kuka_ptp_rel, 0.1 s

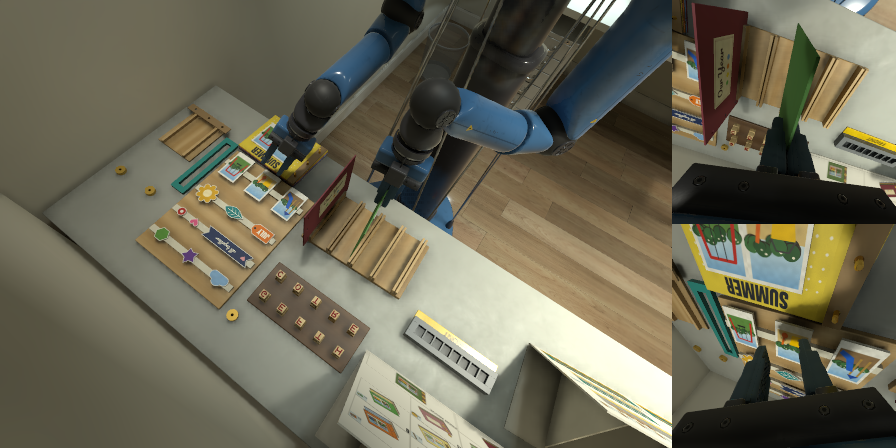R joints -8 -14 104 -21 -66 -11, 444 -237 74, 45 -27 -85, -31 85 -43, 36. L joints -32 -4 122 -7 -107 47, 394 51 197, 23 -1 -97, -29 95 -8, 6. Torso joints 796. Base. Camera 759 201 788, -38 -26 -89, -69 72 8

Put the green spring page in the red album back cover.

R: PTP_REL {A1 2.02, A2 -0.08, A3 -3.54, A4 -3.92, A5 11.66, A6 -0.75}
L: PTP_REL {A1 0.70, A2 -0.07, A3 0.49, A4 4.69, A5 -0.88, A6 7.05}
L: GRIP(0.0)
